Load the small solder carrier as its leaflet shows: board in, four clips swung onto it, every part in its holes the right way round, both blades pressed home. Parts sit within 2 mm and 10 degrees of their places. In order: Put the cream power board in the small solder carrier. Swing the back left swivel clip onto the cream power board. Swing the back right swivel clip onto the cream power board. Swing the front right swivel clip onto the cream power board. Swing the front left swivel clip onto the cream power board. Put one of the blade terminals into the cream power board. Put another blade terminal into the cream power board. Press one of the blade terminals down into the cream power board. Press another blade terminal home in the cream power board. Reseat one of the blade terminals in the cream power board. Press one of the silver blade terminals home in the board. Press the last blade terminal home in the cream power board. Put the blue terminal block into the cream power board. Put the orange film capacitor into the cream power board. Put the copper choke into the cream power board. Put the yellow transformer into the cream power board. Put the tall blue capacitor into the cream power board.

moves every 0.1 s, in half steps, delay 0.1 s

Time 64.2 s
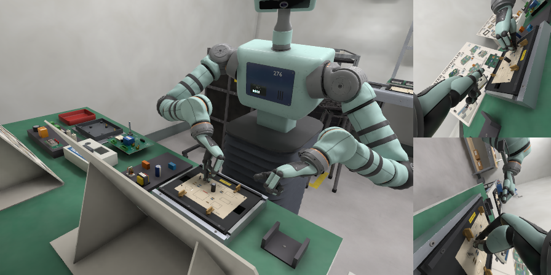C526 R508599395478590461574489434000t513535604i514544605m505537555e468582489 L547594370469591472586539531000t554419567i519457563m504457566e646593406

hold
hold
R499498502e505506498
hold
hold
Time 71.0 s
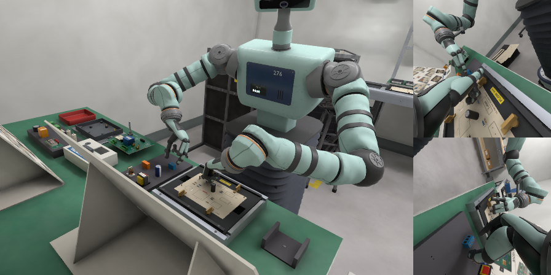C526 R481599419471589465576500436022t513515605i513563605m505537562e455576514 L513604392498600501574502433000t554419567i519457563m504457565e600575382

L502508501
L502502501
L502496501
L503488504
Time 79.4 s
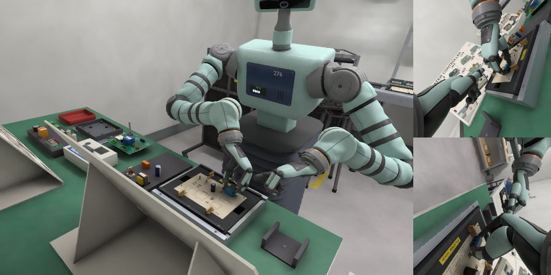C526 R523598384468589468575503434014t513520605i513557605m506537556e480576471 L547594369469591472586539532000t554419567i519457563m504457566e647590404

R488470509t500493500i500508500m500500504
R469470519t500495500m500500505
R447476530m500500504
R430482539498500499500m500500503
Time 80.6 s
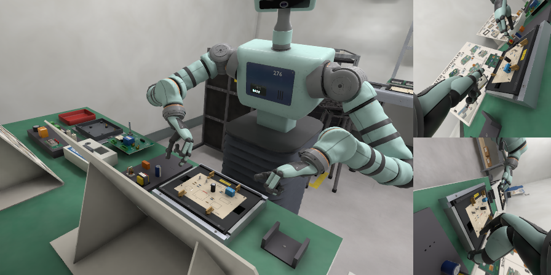C526 R479591407469589465576501435024t513514605i513565605m506536562e456573503 L547594370469591472586539532000t554419567i519457563m504457566e647590405

R421508543
R431512537500500500500
R443516532
R460518521498500499500
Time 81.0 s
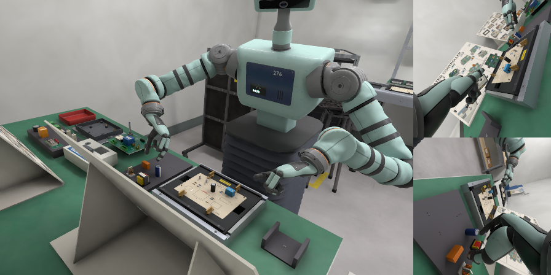C526 R464594416470589465576500436024t513514605i513565605m506536562e452572515 L547594370469591472586539532000t554419567i519457563m504457566e647590405

R480520512
R492512507
hold
hold
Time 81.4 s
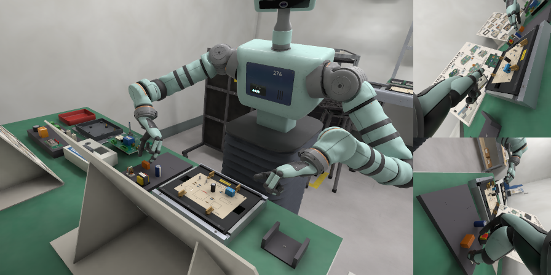C526 R461598417470589464576500436024t513514605i513565605m506536562e453573517 L547594370469591472586539532000t554419567i519457563m504457566e647590404

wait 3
R502498501
hold
R502496501
hold
hold
R501508503t500503500i500498500e506514497
R503516504499498502500t501508499i501492499m500500499
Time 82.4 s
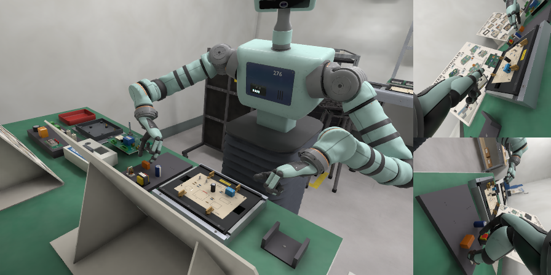C526 R461598417470589464576500436024t513514605i513565605m506536562e453574517 L547594370469591472586539532000t554419567i519457563m504457566e647590404

R501518503t500503500i500497500m499500500
R501514503t500499500i500501500
R501510503m500500501
R501504503
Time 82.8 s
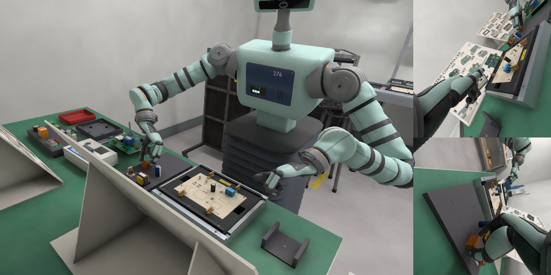C526 R461602417470588464577500436019t513517605i513562605m505536562e455577517 L547594370469591472586539532000t554419567i519457563m504457566e647590404

R502500501
hold
hold
hold
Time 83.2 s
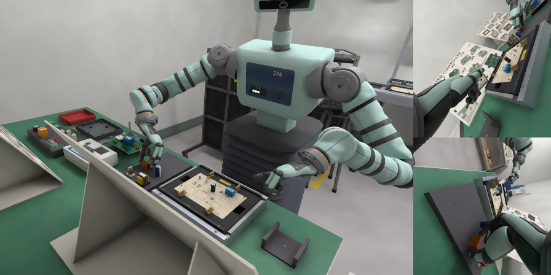C526 R461603417470588464577500436021t513516605i513563605m505536563e455577517 L547594370469591472586539532000t554419567i519457563m504457566e647590404

Rt500506500i500495500
hold
Rt500506500i500495500
Rt500505500i500495500
Rt500500499i500499500
Rt500504499i500496499m500500499
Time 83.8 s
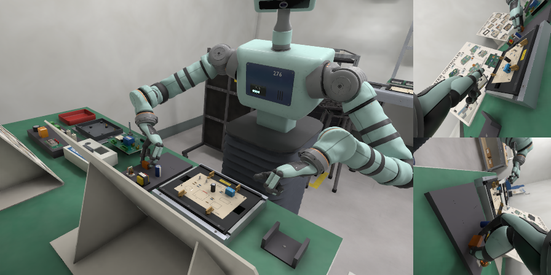C526 R461603417470588464577500436013t513521605i513558606m505536563e455577517 L547594370469591472586539532000t554419567i519457563m504457566e647590404

Rt500505499i500495499m500500497
Rt500506499i500495499
R501488503m500500497
R502472501i501494499m500500497
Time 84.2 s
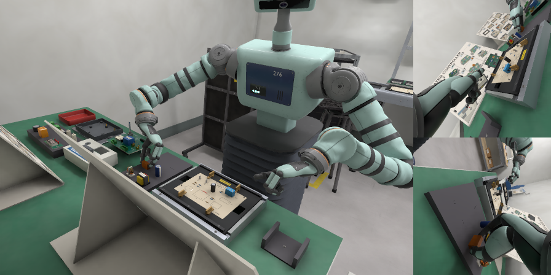C526 R461602417470588464577500436012t513522604i513557605m505537560e454577517 L547594370469591472586539532000t554419567i519457563m504457566e647590404

R514456492
R534448480m500500498
R553452468
R568458456
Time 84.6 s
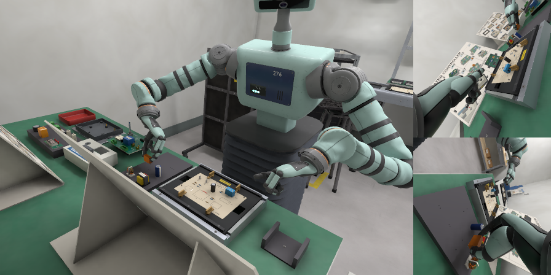C526 R466593414470588464577500436012t513522604i513557605m505537557e453572511 L547594370469591472586539532000t554419567i519457563m504457566e647590404

R579466450
R581476449
R583484450e532502426
R584488449e539504426
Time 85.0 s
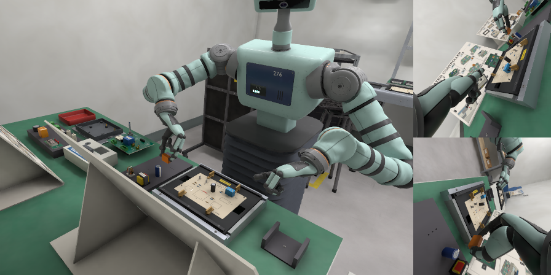C526 R483588402470588464577500436012t513522604i513557605m505537557e457570495 L547594369469591472586539532000t554419567i519457563m504457566e647590404

R582492448e543502428
R582498448
R581504449
R581508449
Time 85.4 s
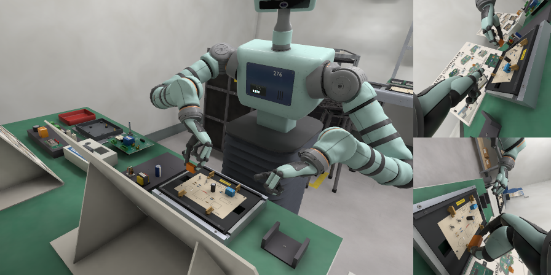C526 R501587389470588464577501436012t513522604i513557605m505537557e467570479 L547594369469591472586539532000t554419567i519457563m504457566e647590404

R576514455
R565520461
R548524472
R526526487
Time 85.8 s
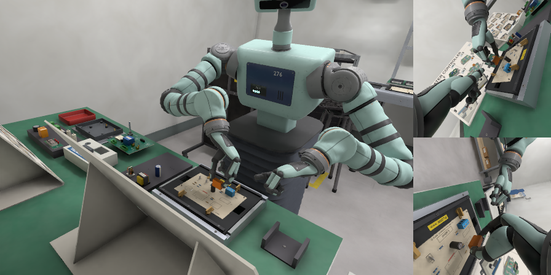C526 R517592379470588464577501436012t513522604i513557605m505537557e478571469 L547594369469591472586539532000t554419567i519457563m504457566e647590404

R509522496
hold
hold
hold
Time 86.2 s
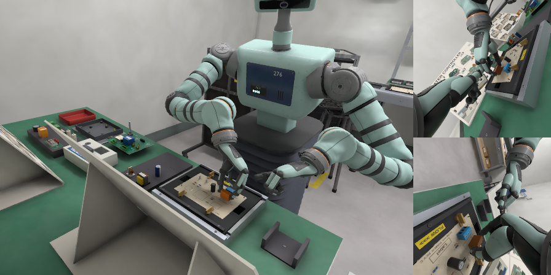C526 R519596377470588464577500436012t513522604i513557605m505537557e480572469 L547594370469591472586539532000t554419567i519457563m504457566e647590404

hold
hold
R497498505
hold
hold
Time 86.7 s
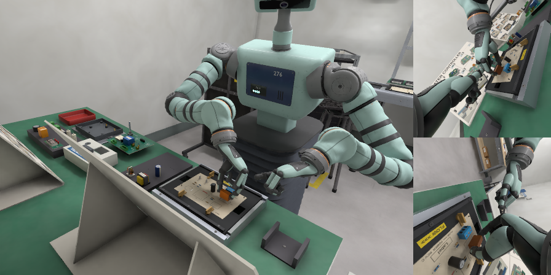C526 R519596378470588464577500436012t513522604i513557605m505537557e479572469 L547594369469591472586539532000t554419567i519457563m504457566e647590404

hold
R501498503499500497500
R501500503
R501500503498500499500
R501500503498500499500
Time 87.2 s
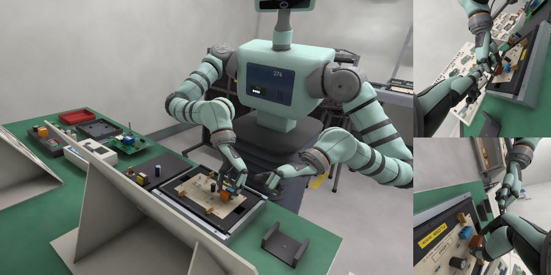C526 R519596377471588463577499436012t513522604i513557605m505537557e479573469 L547594369469591472586539532000t554419567i519457563m504457566e647590404

R500502504
hold
R501500503
R499502502
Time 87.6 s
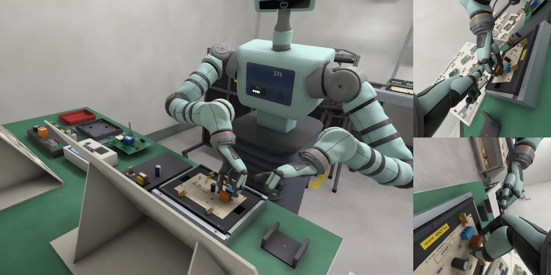C526 R519597378471588463577498436012t513522604i513557606m505537557e479574470 L547594369469591472586539532000t554419567i519457563m504457566e647590404

hold
hold
hold
R501498503t500503499i500497499
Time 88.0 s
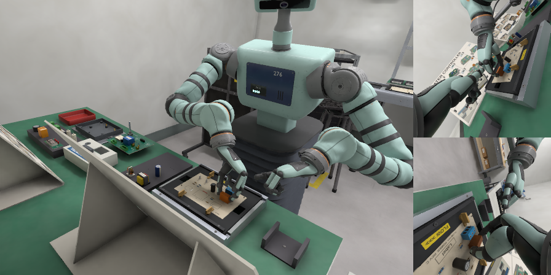C526 R519598377471588463577498436012t513522604i513557606m505537557e480574470 L547594369469591472586539532000t554419567i519457563m504457566e647590404

Rt499500500i500499500
Rt500499500i500501500
Rt500498500i500502500
R501494503t500498500i500503500
R498490503t500497500i500503500
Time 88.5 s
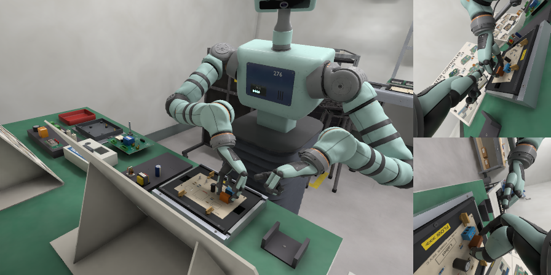C526 R519598377471588463577498436015t512520604i513559606m505537557e480574470 L547594369469591472586539532000t554419567i519457563m504457566e647590404

R494478506t500496500i500504500m500500502
R488470509m500500504
R468472516m500500504
R442478525m500500503
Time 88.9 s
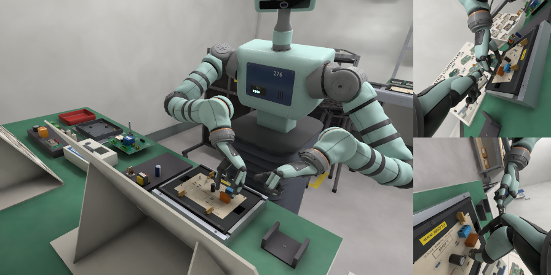C526 R517593379471588463577498436021t512516604i513563606m505536559e476572471 L547594369469591472586539532000t554419567i519457563m504457566e647590404

R424484533m500500502
R415488537
R413492541502500501500e459502548
R411496540
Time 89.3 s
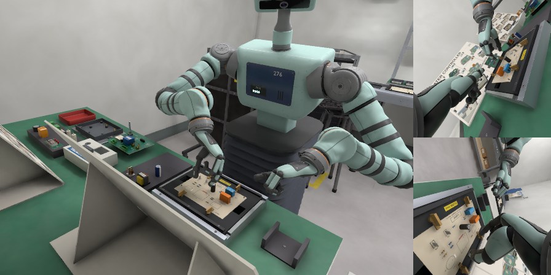C526 R500591386471588463577498436021t512516604i513563606m505536562e466572482 L547594370469591472586539532000t554419567i519457563m504457566e647590404

R412498538
R412498538
R412500538
R412502538502502501500
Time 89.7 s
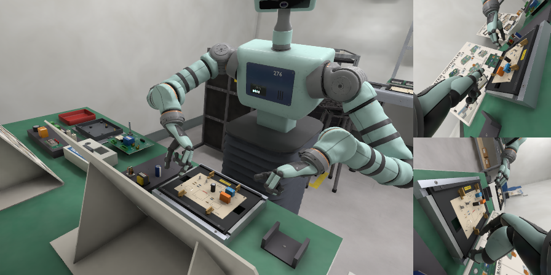C526 R480591394471588463577499436021t512516604i513563606m505536562e458571494 L547594369469591472586539532000t554419567i519457563m504457566e647590404

R412504538
R417506538
R426508534
R436510528
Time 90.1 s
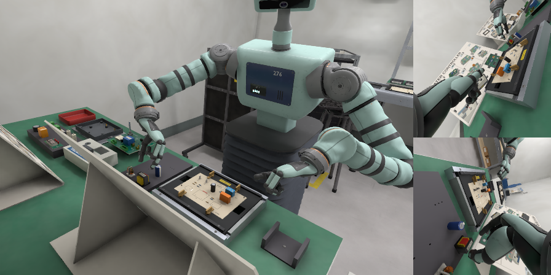C526 R461593403471589464577499436021t512516604i513563606m505536562e454570503 L547594370469591472586539532000t554419567i519457563m504457566e647590404

R454512520
R473512512
R489508508
hold
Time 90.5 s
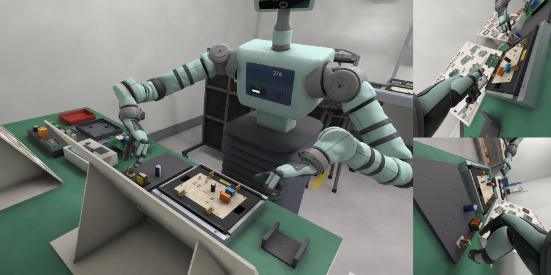C526 R452596407471589464577499436021t512516604i513563606m505536562e453570506 L547594370469591472586539532000t554419567i519457563m504457566e647590404

hold
hold
R502496501499500502500
R502500501t501501500i500499500
R501510503t501505499i500494499
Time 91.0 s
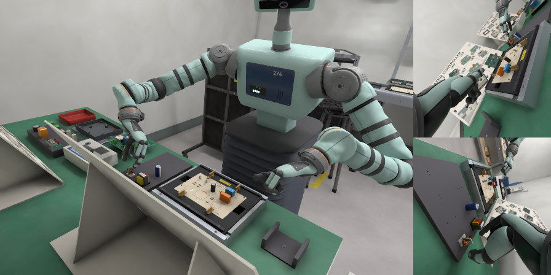C526 R452596407470588464577500436021t512516604i513563606m505536562e453570507 L547594370469591472586539532000t554419567i519457563m504457566e647590404

R501520503t501502500i500498500
R502524501t500506499i500494499
R502522501t500499500i500501500
R501514503
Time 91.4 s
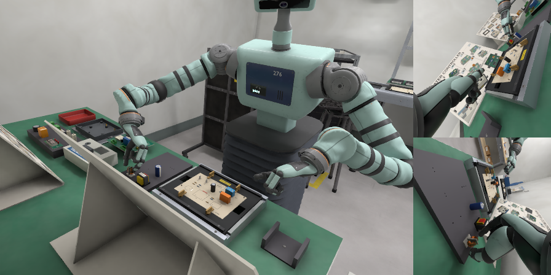C526 R452601407470588464577500436014t513520604i513558605m505536562e455573507 L547594370469591472586539532000t554419567i519457563m504457566e647590404

R501504503t500497501
R501500503
hold
hold
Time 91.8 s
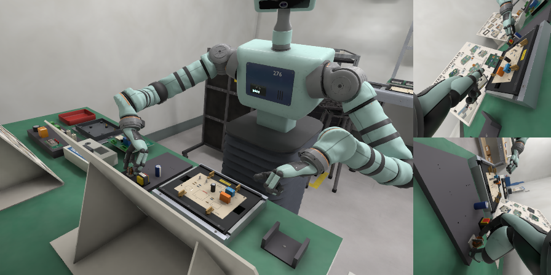C526 R452603407470588464577500436018t513517605i513561605m505536562e455574507 L547594370469591472586539532000t554419567i519457563m504457566e647590404

hold
hold
R502496501
hold
R502496501
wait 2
Rt500504500i500498500
Rt500506500i500496500
Rt500506500
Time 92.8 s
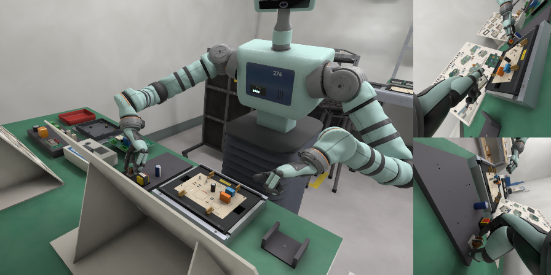C526 R452603407470588464577500436016t513519605i513560605m505536562e455574507 L547594370469591472586539532000t554419567i519457563m504457566e647590404

Rt500506500i500496500
Rt500505500i500496500
Rt500501499i499500500
Rt500505498i500496499m500500499
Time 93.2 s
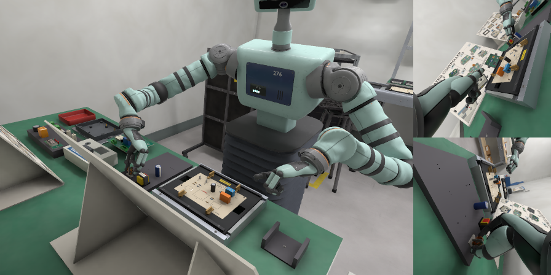C526 R452603407470588464577500436010t513524605i513557605m505536562e455574507 L547594370469591472586539532000t554419567i519457563m504457566e647590404

Ri501495499m500500497
R502494501t500506499i501494499
R503480502m500500497
R507464499m500500497
